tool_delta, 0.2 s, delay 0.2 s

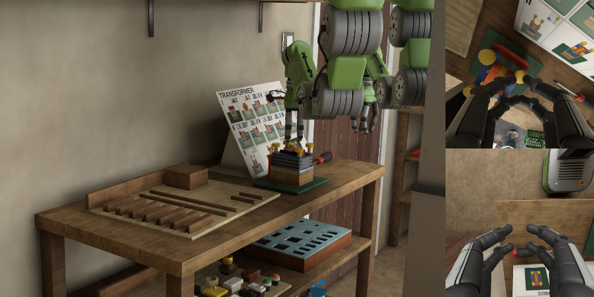R 489 401 2096, 0 100 0, -59 0 -81, 22, tips 18 -19 147, 18 19 147, -18 19 147, -18 -19 146. L 229 397 1909, 0 100 0, 9 0 100, 9, tips 20 12 145, 18 -13 146, -18 -5 143, -18 5 143. Base. Camera 536, 0 22 97, 100 -2 0

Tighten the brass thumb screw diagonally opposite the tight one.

R499500500500500500501t500499500i500500500m500500500r500500501 L502498503500500522491t498475486i500537475m500529480r500472481 B500500500
